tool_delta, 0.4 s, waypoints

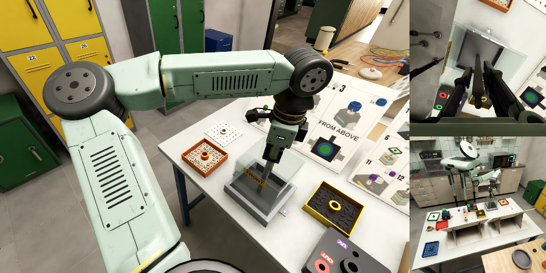R 173 396 325, 0 100 0, 41 0 91, 24. Base. Head 0 44. Camera 556, 0 69 73, 100 0 0

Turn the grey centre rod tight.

R500500500500500497486
